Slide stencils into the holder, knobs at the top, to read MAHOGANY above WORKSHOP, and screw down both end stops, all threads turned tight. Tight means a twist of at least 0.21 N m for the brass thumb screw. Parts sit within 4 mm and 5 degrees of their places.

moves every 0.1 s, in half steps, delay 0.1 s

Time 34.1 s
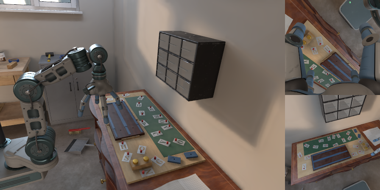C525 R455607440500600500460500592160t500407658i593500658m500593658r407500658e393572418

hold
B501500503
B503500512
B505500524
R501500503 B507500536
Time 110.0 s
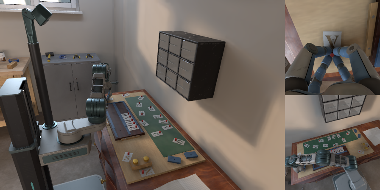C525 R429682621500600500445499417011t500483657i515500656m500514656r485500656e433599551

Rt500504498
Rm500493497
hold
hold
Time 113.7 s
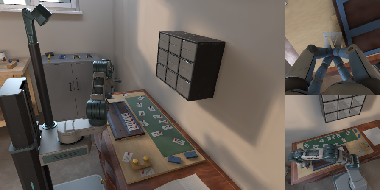C525 R438671607500600500427500432007t500488657i513500657m500514657r487500657e438590538

R536500444499536502500
R535500447498536499500
R531500450498538499500
R529500449500538500500
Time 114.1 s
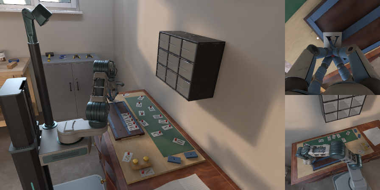C525 R445671595500600500412500453007t500488657i513500657m500514657r487500657e441585527

R531500450500538500500
R530500454498536499500
R529500456498536499500
R527500455500538500500
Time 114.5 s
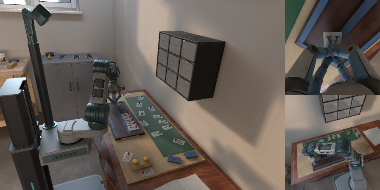C525 R451671585500600500402500479007t500488657i513500657m500514657r487500657e444582518

R526498457500538500500
R526498457499536502500
R528500458497536501500
R528500458498538499500
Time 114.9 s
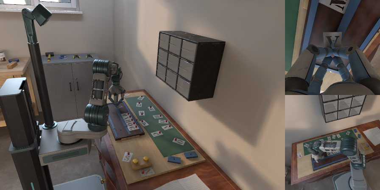C525 R457671576499600500400499507007t500488657i513500657m500514657r487500657e446580510

R526500459500538500500
R526500459500538500500
R526500459500536500500
R525500461498536499500
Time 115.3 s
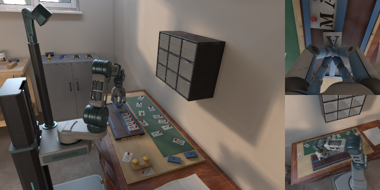C525 R462671567500600500406500534007t500488657i513500657m500514657r487500657e447578503

R525500461498538499500
R526498459500538500500
R526498459500536500500
R526500459500536500500
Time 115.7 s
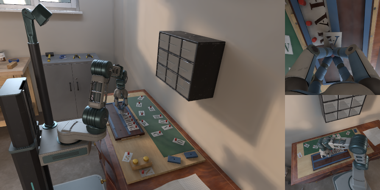C525 R467671558500600500419500558007t500488657i513500657m500514657r487500657e448576496

R526500459500538500500
R526500459500538500500
R526500459498538499500
R528500459498536499500e501502470
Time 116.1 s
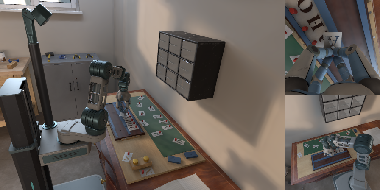C525 R473671549500600500438500578007t500488657i513500657m500514657r487500657e448575490

R526500457500536500500
R527498455500538500500
R526500457500538500500
R529500456500538500500
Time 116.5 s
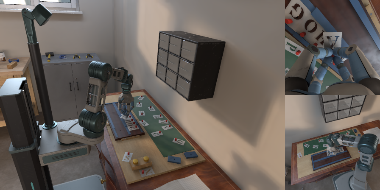C525 R478671540500600500462500592007t500488657i513500657m500514657r487500657e448575483

R531500452500538500500
R531500452500538500500
R531500452500536500500
R532498448500536500500
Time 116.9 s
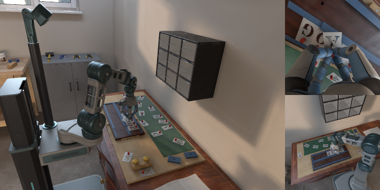C525 R485671530500600500489500599007t500488657i513500657m500514657r487500657e448574478

R532500448500536500500
R534500445498536499500
R536500444498536499500
R538500440500536500500
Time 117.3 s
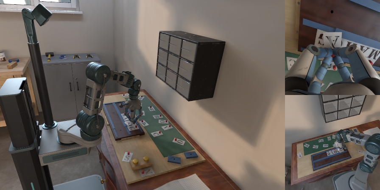C525 R492671519500600500515500599007t500488657i513500657m500514657r487500657e447574472

R538502440500534500500
R536504444500528500500t500506497
R531510452500522500500
R522518468500512500500
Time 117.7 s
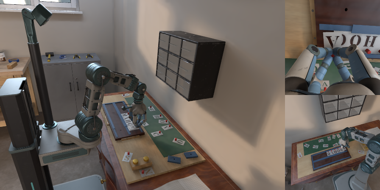C525 R499672507500600500537500593007t500488657i513500657m500514657r487500657e448574468

R511522483498506499500
R504514495
R501504498
hold
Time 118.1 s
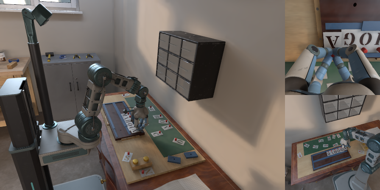C525 R502675503500600500541500591007t500488657i513500657m500514657r487500657e450574467

hold
R497508501502498494500
R496512500504498491500
R496512498503500493500
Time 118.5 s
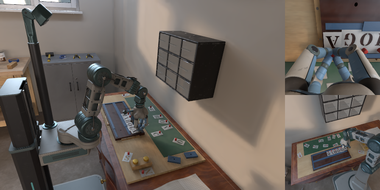C525 R501676503502600501541499591007t500488657i513500657m500514657r487500657e449574467

R497508497
R496504498501500498500
R494502498500500500500
R498504499498500506500
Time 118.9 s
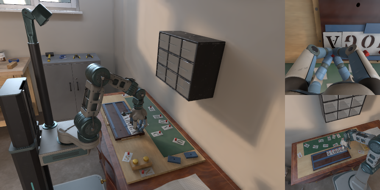C525 R501677503505600502541496591007t500488657i513500657m500514657r487500657e448574466

R502506501496500509500
R501504509497500507500
R496500516
R490502528
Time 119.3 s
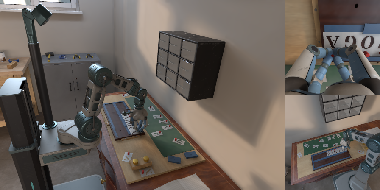C525 R500678504500600500541500591007t500488657i513500657m500514657r487500657e450575468

R487500538
R485500541
R485500537
R490500524
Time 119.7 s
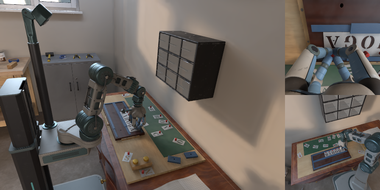C525 R498678511500600500541500591007t500488657i513500657m500514657r487500657e451575471

R495500513t500505498i491500495m500492496r508500496
Rt500502500i497500499m500497499r503500499
R499498502t500499500i501500500m500501500r499500500
Rt500497500i503500500m500503500r497500500
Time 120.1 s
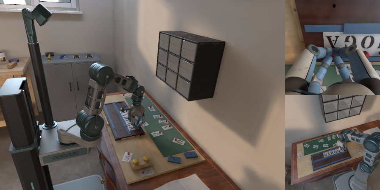C525 R497678514501600500541500591008t500487658i514500657m500514657r486500657e451575473

Rt500495499i505500499m500505499r495500499
Rt500491500i509500500m500509500r491500500
Rt500493500i507500500m500506500r493500500
hold
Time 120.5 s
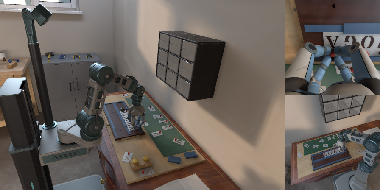C525 R497678514500600500541500591021t500480657i520500657m500521657r480500657e451575473

R501496498t500504500i496500500m500496500r504500500
R501480498t500504500i496500500m500496500r504500500
R501462492500504500500t500504500i496500500r504500500
R504458465500522500500t500501500i499500500m500499500r501500500
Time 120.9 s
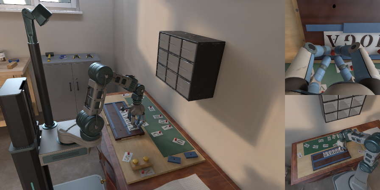C525 R497675513501600500541500591019t500482657i519500657m500519657r481500657e450574472

R510464435500544500500t500503499i495500498m500495498r505500498
R512480414500564500500t500501500i498500500m500498500r502500500
R512494408500578500500t500502499i497500499m500497499r503500499e479498452
R510500407499588502500t500504498i494500497m500494497r506500497
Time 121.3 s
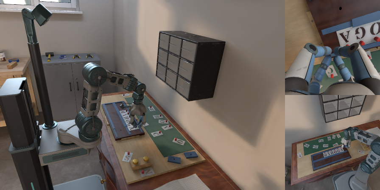C525 R498669500501600500571499571014t500484657i516500656m500516656r484500656e445573464

R512500408500592500500t500501500i499500500m500499500r501500500
R512500414500594500500t500502499i496500498m500496498r504500498
R511500416500594500500t500504498i494500497m500494497r506500497
R510500418500596500500t500497501i504500502m500504502r496500502
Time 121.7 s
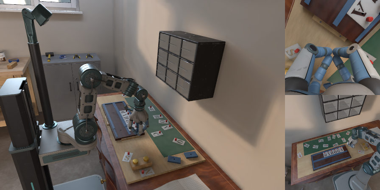C525 R501669481500600500599500511008t500486656i513500655m500513655r487500655e441572456

R511500420500598500500t500499501i501500501m500501501r499500501
R511500420500598500500
R510500418500598500500t500504499i495500498m500495498r505500498
R510500418500598500500t500498501i503500502m500502502r497500502e500502478
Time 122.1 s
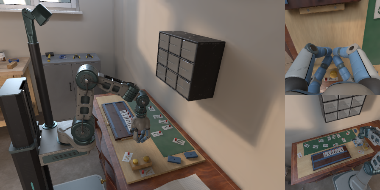C525 R503669463500600500582500443009t500485656i513500656m500514656r487500656e439572452

R509500420500596500500m500503502e503504477
R511500416500594500500
R512500414500592500500
R512500412498590499500
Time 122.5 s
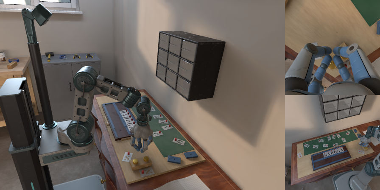C525 R505669446500600501526501403013t500484657i516500657m500516657r484500657e440573448

R510502407497586501500
R511506409500574500500
R511514420500560500500
R506524448498538499500
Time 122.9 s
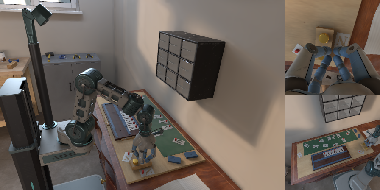C525 R507670427500600501468501405013t500483657i516500658m500516657r484500658e444574443

R503530477498520499500
R500522494
hold
hold
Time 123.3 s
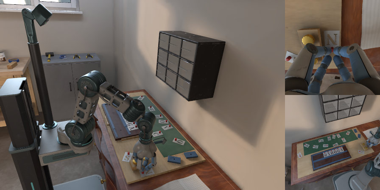C525 R508675421500600501455500411013t500483657i516500658m500516657r484500658e447575441

hold
hold
R497516501500498500500
R496532500
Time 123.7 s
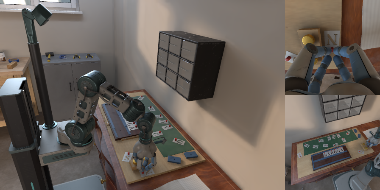C525 R508675421500600500456500410013t500483657i516500658m500516657r484500658e447575441

R497532501500498500500
R498524499
R496512494
R493504486e492502488
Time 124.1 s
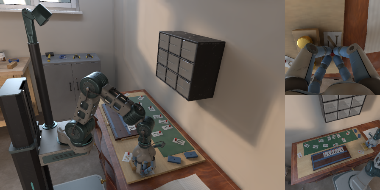C525 R507681422500600500457500410013t500483657i516500658m500516657r484500658e450576440

R490500483
R489498485
R496494494
R500488500t500497500i504500500m500504500r496500500
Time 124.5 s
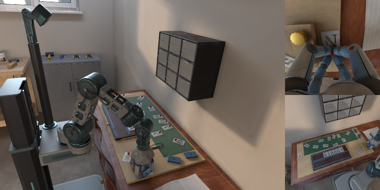C525 R505681418500600500457500410014t500483657i516500658m500516657r484500658e448576438

R502482501500498500500
R500476500500494500500
R501480503500492500500
R500488504500490500500
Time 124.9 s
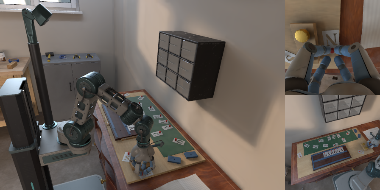C525 R505677418500600500459500409020t500480657i520500658m500519657r480500658e447576438

R503494503
hold
hold
hold
R500518500500494500500
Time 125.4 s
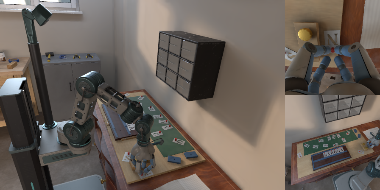C525 R506676419500600500463500407020t500480657i520500658m500520657r480500658e446575439

R499534497500490500500
R499532497
R500518500500498500500
R500508500
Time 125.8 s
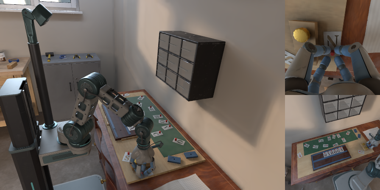C525 R506681419500600500467500406020t500480657i520500658m500520657r480500658e448576438

hold
R500500500
Rt500505500i495500500m500495500r505500500
hold
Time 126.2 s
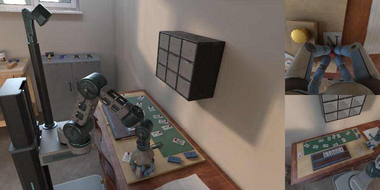C525 R506682419500600500467500406020t500480657i520500658m500520657r480500658e449577438

Rt500505500i495500500r505500500
Rt500505500i495500500m500495500r505500500
Rt500505500i495500500m500495500r505500500
Rt500501500i494500500m500499500r503500500
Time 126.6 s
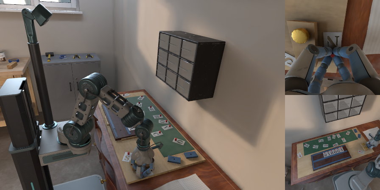C525 R506682419500600500467500406009t500486658i514500658m500515658r486500658e449577438

Rt500503498i496500497m500496497r504500497
Rt500506497i492500495m500491495r509500495
Rt500509495i488500492m500487493r513500492
hold
hold
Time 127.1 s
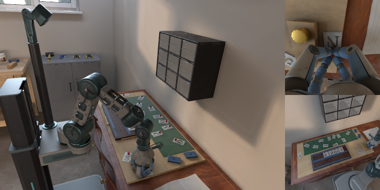C525 R506682419500600500467500406007t500488657i513500657m500514657r487500657e449577438

Rt500507496r512500494
hold
hold
R500482500
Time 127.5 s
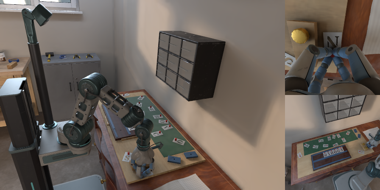C525 R506682419500600500467500406007t500488657i513500657m500514657r487500657e449577438

R498464504500498500500
R498450521500488500500
R498450542500474500500
R497464564500456500500
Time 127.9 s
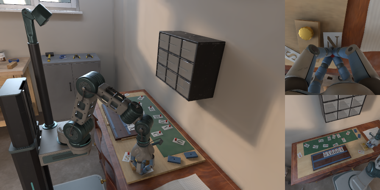C525 R505676420500600500470500405007t500488657i513500657m500514657r487500657e445575440

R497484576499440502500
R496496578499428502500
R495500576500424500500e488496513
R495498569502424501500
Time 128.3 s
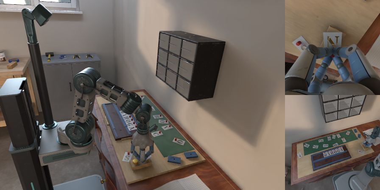C525 R505671435500600500510500401007t500488657i513500657m500514657r487500657e441573445

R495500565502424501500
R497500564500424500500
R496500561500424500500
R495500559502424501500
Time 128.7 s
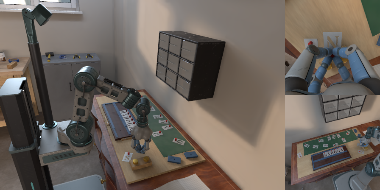C525 R504671449500600500562500421007t500488657i513500657m500514657r487500657e440573448

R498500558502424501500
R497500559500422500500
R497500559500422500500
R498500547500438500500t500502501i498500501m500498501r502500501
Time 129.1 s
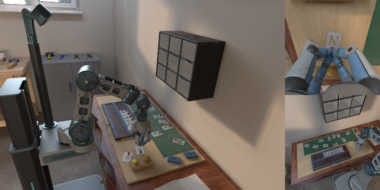C525 R504671462500600500594500467002t500489656i511500656m500511656r489500656e440573451

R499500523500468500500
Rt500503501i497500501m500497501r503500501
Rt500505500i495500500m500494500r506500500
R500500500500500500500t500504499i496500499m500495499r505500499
